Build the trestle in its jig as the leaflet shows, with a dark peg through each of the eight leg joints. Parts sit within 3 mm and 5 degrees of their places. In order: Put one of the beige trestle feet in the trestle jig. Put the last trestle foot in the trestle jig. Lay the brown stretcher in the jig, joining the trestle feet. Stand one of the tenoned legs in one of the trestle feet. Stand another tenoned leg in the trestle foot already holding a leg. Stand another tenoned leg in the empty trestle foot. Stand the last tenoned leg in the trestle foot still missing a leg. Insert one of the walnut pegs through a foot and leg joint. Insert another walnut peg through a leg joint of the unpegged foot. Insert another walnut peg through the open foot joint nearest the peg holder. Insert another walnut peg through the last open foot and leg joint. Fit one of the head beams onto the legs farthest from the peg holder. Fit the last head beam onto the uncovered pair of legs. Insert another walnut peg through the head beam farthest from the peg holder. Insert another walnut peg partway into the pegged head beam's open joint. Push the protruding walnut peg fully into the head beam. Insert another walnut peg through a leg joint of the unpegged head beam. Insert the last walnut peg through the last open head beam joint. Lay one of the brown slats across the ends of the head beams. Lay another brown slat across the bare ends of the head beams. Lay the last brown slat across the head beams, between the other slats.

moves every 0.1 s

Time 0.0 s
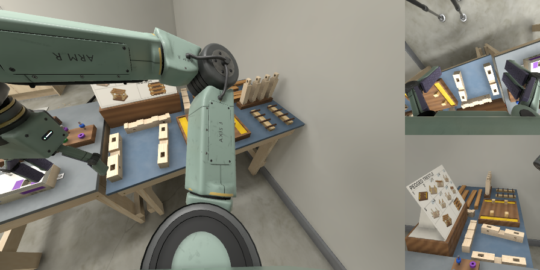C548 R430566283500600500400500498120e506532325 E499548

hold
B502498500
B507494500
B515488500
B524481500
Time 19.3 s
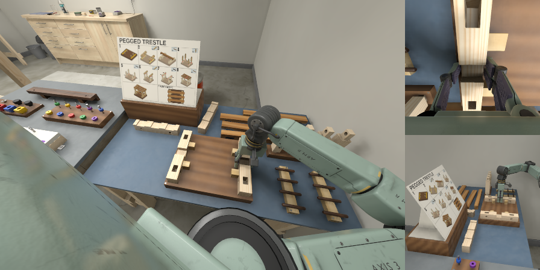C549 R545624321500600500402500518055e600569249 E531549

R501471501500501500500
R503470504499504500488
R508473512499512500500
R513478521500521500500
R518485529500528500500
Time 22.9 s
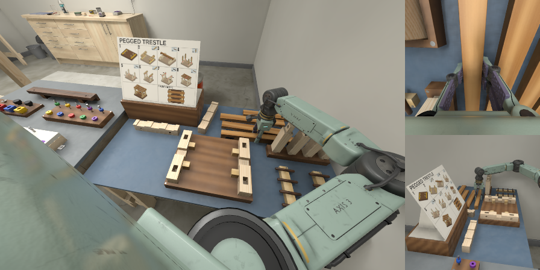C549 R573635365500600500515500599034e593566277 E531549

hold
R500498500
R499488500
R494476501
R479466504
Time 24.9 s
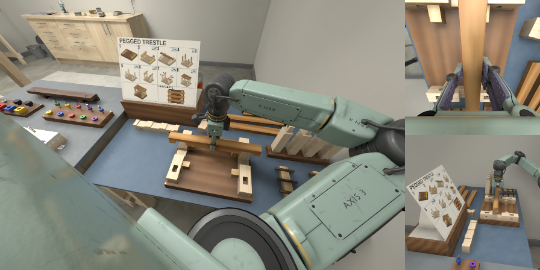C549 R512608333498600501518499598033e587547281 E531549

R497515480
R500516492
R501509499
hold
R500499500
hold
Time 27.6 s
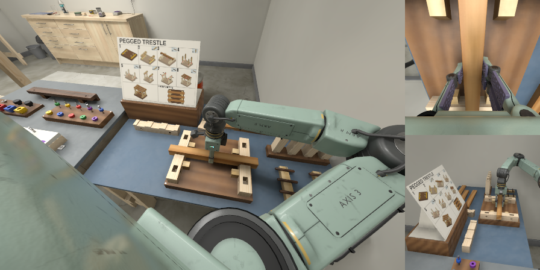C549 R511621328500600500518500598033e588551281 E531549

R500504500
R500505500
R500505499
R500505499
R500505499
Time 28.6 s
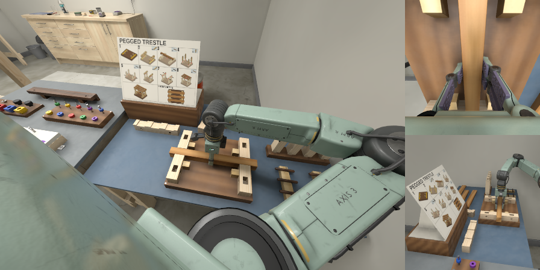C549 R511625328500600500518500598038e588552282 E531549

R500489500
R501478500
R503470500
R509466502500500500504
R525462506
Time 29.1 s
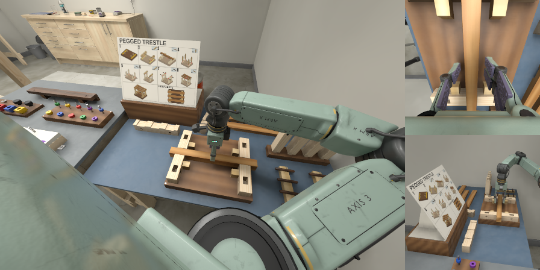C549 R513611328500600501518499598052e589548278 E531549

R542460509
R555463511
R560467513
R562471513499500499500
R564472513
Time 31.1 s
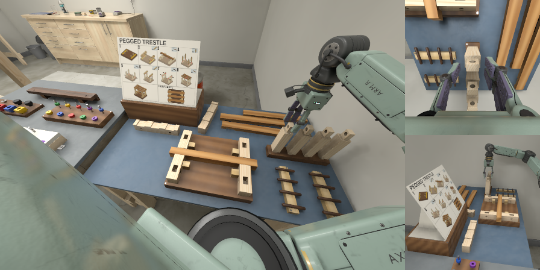C549 R589590344500600500518500598052e595547256 E531549

R500537500
R500537500
R500535500
R500527500
R500517499500500500476
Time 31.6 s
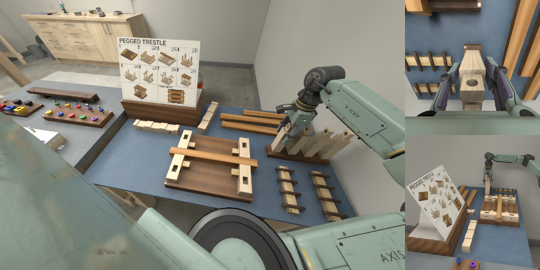C549 R589606344500600500518500598052e597555254 E531549

R500507500
R500502500
hold
hold
hold
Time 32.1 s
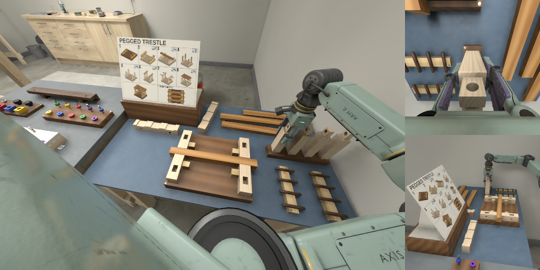C549 R589608344500600500518500598039e597556254 E531549

R500498500
R500489500
R500478500
R497469500
R490466501
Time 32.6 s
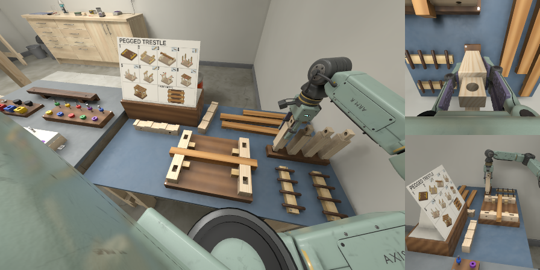C549 R588598344500600500518500598039e597552255 E531549

R471466503
R452468505
R438474507
R434480507
R431486507
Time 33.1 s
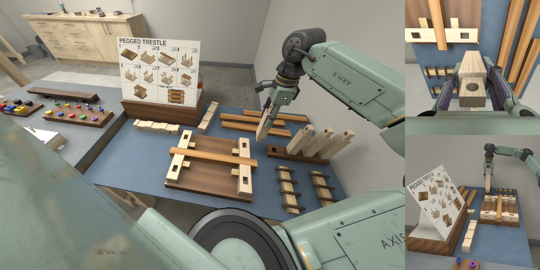C549 R561584347501600500518500598039e592542262 E531549

R430488507
R429491507
R431492507
R431493507e480498542
R429494507e476500545
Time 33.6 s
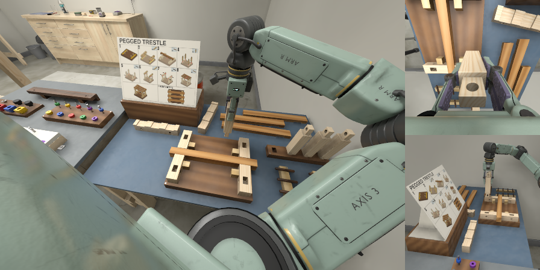C549 R524580350500600500518500598039e583536280 E531549

R429497507e471496544
R430498507e468501546
R431500507e465505546
R434505507
R446511506
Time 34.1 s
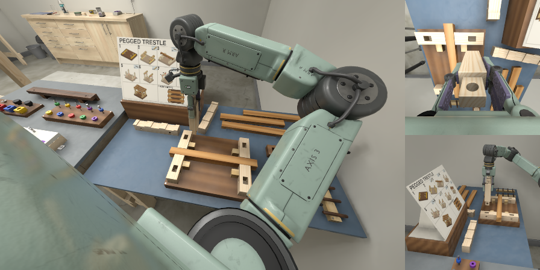C549 R488581354500600499518501598039e565536304 E531549

R459515504
R479518502
R493518501
R500512501
hold
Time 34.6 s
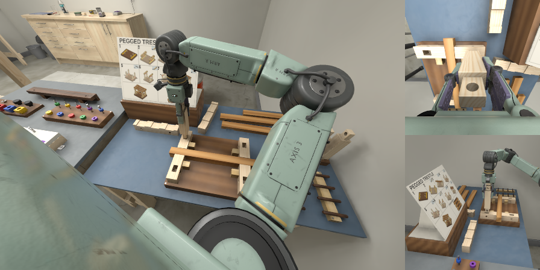C549 R480588355500600500518500598039e558538310 E531549

hold
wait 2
R500501500
R500502500
R500504500
R500505500
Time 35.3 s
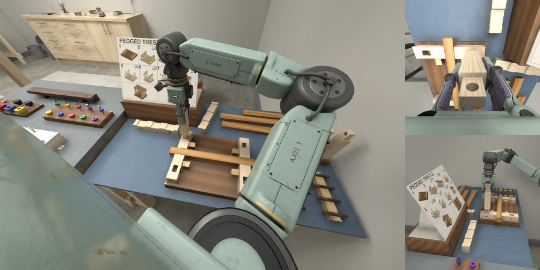C549 R480590355500600500518500598039e559538310 E531549

R500506500
R500506500
R501506499
R501506500
R500506500
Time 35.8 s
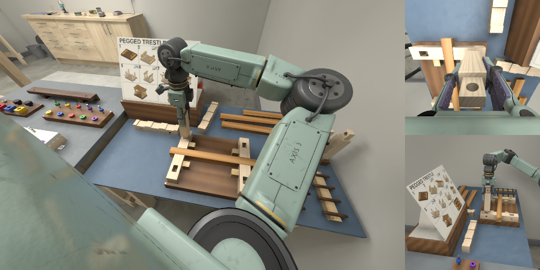C549 R480593355500600500518500598039e559540311 E531549

R500506500
R499505500
R500505500
R500506499
R500506499
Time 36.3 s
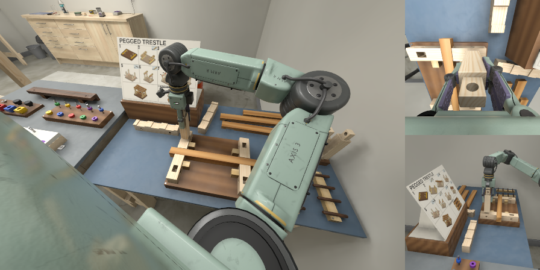C549 R480596355500600500518500598039e559541311 E531549

R500506500
R500506500
R500505500
R500503499
hold
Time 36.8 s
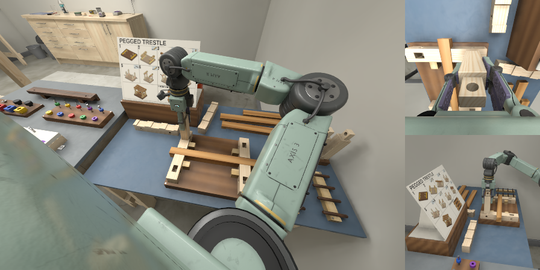C549 R480598355500600500518500598039e560542311 E531549

hold
R500500500499500500515
R500498500
R500489500500500500500
R500479500
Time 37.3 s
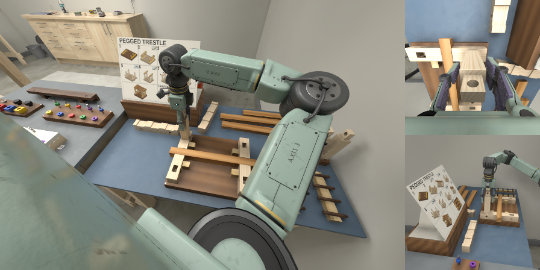C549 R480595355500600500518500598054e559541311 E531549

R500472500
R500470500
R500468500
R500468500
R501470500
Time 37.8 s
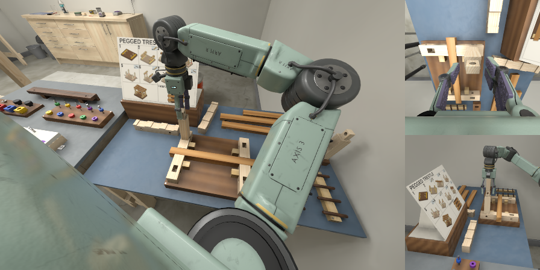C549 R480579355500600500518500598054e557535309 E531549

R505472499
R521477498
R541483496500500500497
R557492494
R567497493
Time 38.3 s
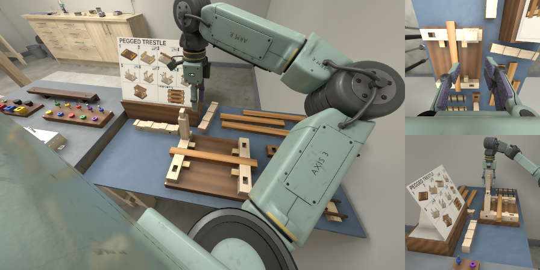C549 R498570353500600501518500598051e566533301 E531549

R570501493
R570504492
R569506492
R568507493
R570509493e524512462
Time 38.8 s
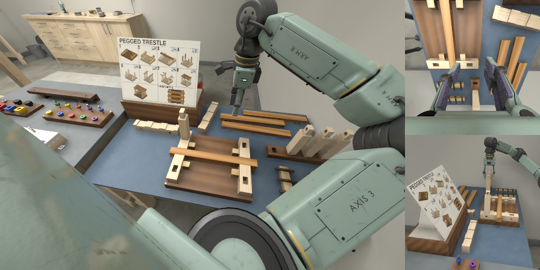C549 R535573349499600500518500598051e584541282 E531549

R570509492e519503458
R568509492e515503462
R569509492e514509467
R569511493e510503469
R570511493e506498472
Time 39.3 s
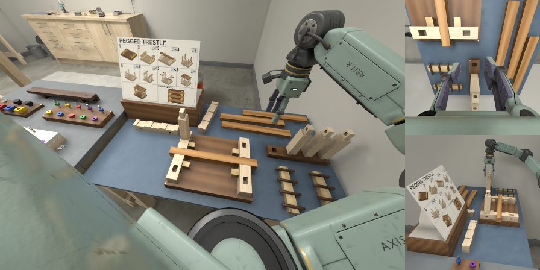C549 R571578344499600500518500598051e592544263 E531549

R570510493
R566510493
R561510494
R551508495
R536506497
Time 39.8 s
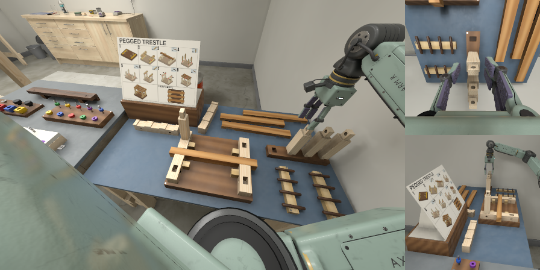C549 R602582341499600500518500598051e595547255 E531549

R524504498
R512502499
hold
hold
hold
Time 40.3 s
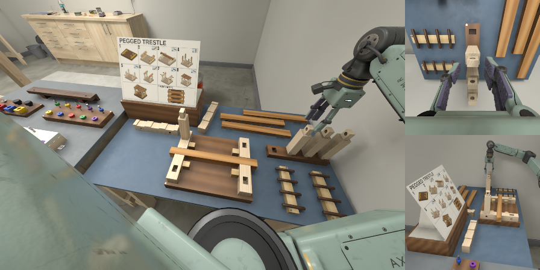C549 R606583340500600500518500598051e595548254 E531549

hold
hold
R499500501
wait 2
R499500500
hold
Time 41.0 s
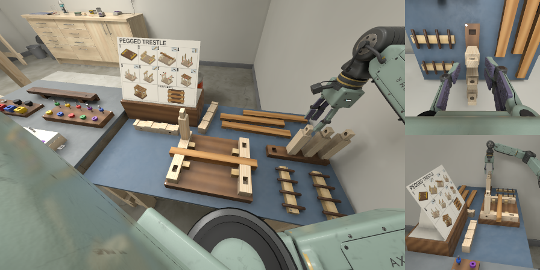C549 R606583341500600500518500598051e595548255 E531549

hold
R500511500e500498496
R500524500e500498493
R500534500e502504493
R500537500e505514495
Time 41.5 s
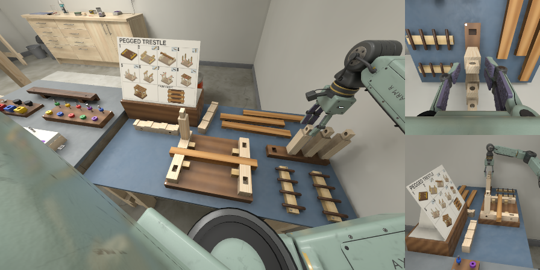C549 R606591341500600500518500598051e596548253 E531549

R500537500
R500535499
R500526500
R500517500500500500477
R500507500
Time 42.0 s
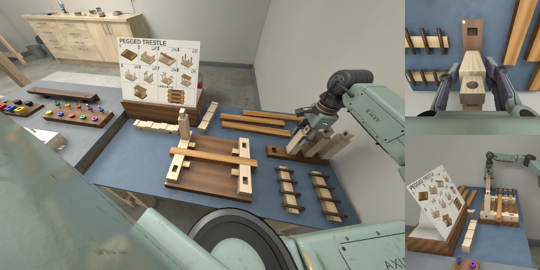C549 R606607341500600500518500598051e598556251 E531549

hold
R500500500
hold
hold
hold
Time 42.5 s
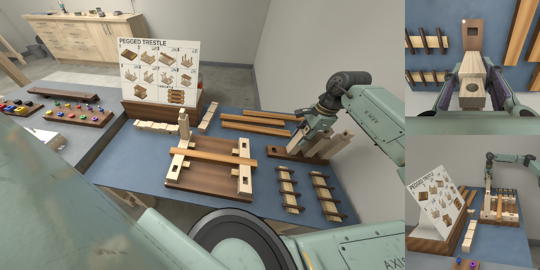C549 R606608341500600500518500598039e598556251 E531549

hold
R500498500
R500490500
R500479500
R497471499
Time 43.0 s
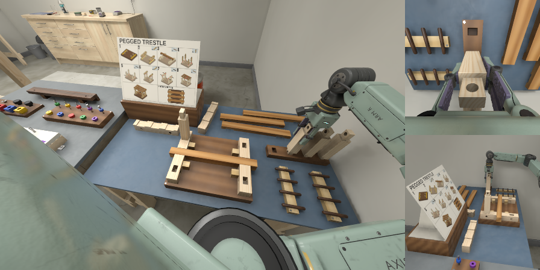C549 R606604341500600500518500598039e597554251 E531549

R491469498
R473471494
R453472491
R440477487
R435482486
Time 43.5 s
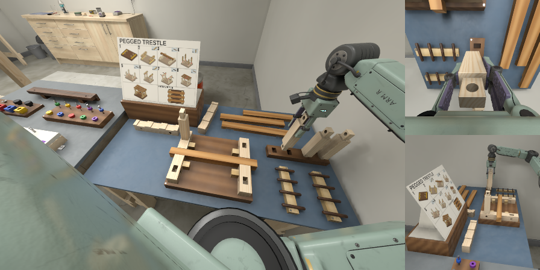C549 R589589337501600501518499598039e595546248 E531549

R432486485
R431488486
R431490486
R430491486
R432492486e495493518
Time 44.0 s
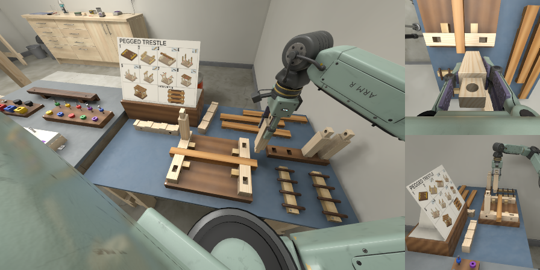C549 R554583330501600500518499598039e592538249 E531549

R430492485e495496525
R431493486e493496531
R431494486e491496538
R429495486e488501549
R430496486e483499553
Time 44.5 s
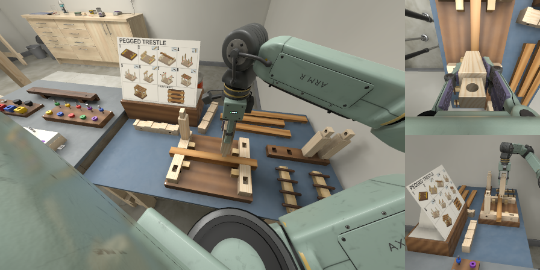C549 R518579322501600500518499598039e587535267 E531549

R431498486e476498556
R430499485e469498559
R432502486e463503561
R435505487e458504559
R445511489e461506549
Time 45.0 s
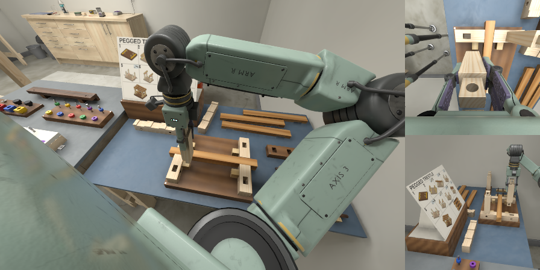C549 R483580315501600500518500598039e570534297 E531549

R460517492e470512538
R477520495e483516525
R491518498
R498511500
R500504500
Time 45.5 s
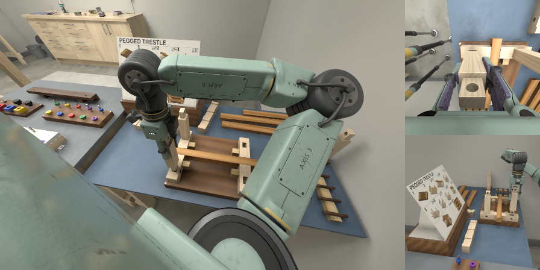C549 R472588313500600500518500598039e562539308 E531549

hold
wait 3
R500501500
R501503500
R501505500
R500505500
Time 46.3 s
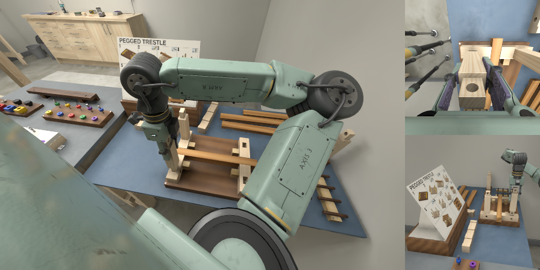C549 R473589313500600500518500598039e562539308 E531549

R499505500
R500506500
R500507500
R500506500
R500505500
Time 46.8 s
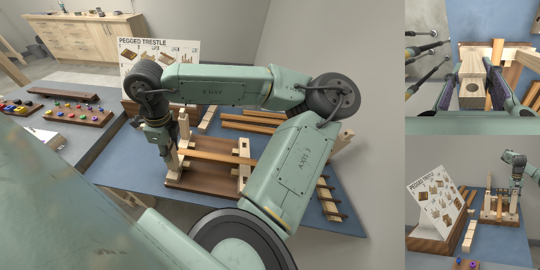C549 R472592313500600500518500598039e562541309 E531549

R500505500
R500506500
R500506500
R500506500
R500505500
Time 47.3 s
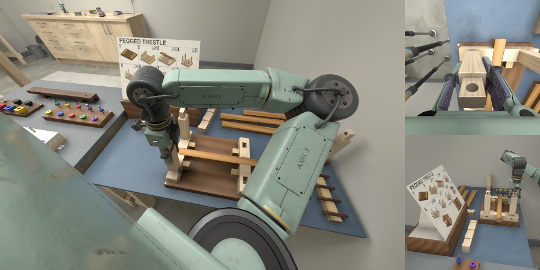C549 R473596313500600500518500598039e563542309 E531549

R500505500
R500506500
R500505500
R500503500
hold
hold
